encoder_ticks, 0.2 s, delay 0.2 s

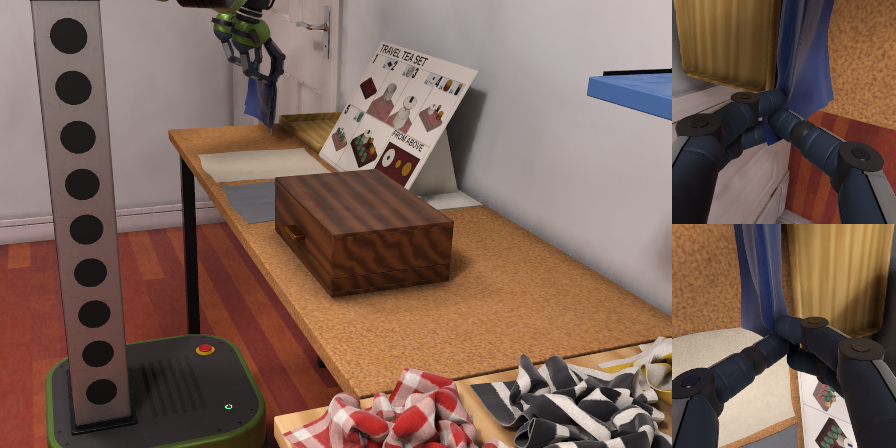R joints -59 7 88 15 -100 59, 333 162 947, 42 7 -91, 91 -1 42, 0, tips 0 -5 142, 12 2 147, -12 9 141. L joints 31 -19 114 -5 -110 -34, 332 342 948, 42 -6 -91, -91 -2 -42, 0, tips 0 -2 143, 12 -8 148, -12 -16 143. Torso joints 811. Base. Camera -164 -1586 1263, 34 87 -35, 94 -35 3
1382,2128,3051,2220,913,2716,0,0,-5,142,12,2,147,-12,9,141,2405,1835,3345,1988,797,1666,0,0,-2,143,12,-8,148,-12,-16,143,811,0,0,2048

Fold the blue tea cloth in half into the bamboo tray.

1430,2142,3050,2194,900,2667,0,0,14,130,12,-21,134,-12,7,140,2344,1876,3330,2017,785,1731,0,0,-24,128,12,20,134,-12,-10,141,811,0,0,2048
